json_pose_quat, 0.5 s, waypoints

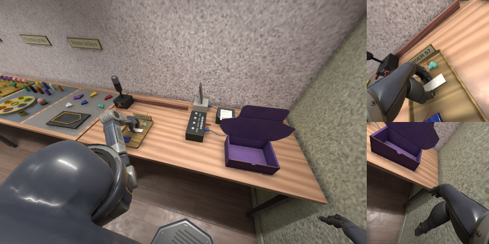R 324 -321 131, 0 0 -100, 100 0 0, 96, tips 15 -12 123, 21 106 124, 4 106 125, -13 107 122, -28 104 102. L 421 595 20, 1 0 -100, -94 -33 -1, 23, tips 15 -26 125, 24 -64 125, 6 -63 126, -10 -40 60, -21 -40 54. Base. Head 30 44. Camera 103 42 627, 62 36 -70, 50 -87 0
{"right": {"position": [0.324, -0.321, 0.131], "rotation": [0.001, -0.707, -0.707, 0.001], "gripper": 0.096, "thumb": [0.015, -0.012, 0.123], "index": [0.021, 0.106, 0.124], "middle": [0.004, 0.106, 0.125], "ring": [-0.013, 0.107, 0.122], "little": [-0.028, 0.104, 0.102]}, "left": {"position": [0.421, 0.595, 0.020], "rotation": [0.005, -0.816, 0.578, -0.005], "gripper": 0.023, "thumb": [0.015, -0.026, 0.125], "index": [0.024, -0.064, 0.125], "middle": [0.006, -0.063, 0.126], "ring": [-0.010, -0.040, 0.060], "little": [-0.021, -0.040, 0.054]}, "base": [0.000, 0.000, 0.000], "head": [0.524, 0.772]}

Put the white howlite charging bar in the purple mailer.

{"right": {"rotation": [0.001, -0.707, -0.707, 0.000]}, "left": {"position": [0.421, 0.595, 0.080], "rotation": [0.006, -0.816, 0.578, -0.006], "gripper": 0.008, "thumb": [0.016, -0.036, 0.123], "index": [0.023, -0.061, 0.124], "middle": [0.006, -0.058, 0.124], "ring": [-0.010, -0.042, 0.056], "little": [-0.022, -0.042, 0.051]}}
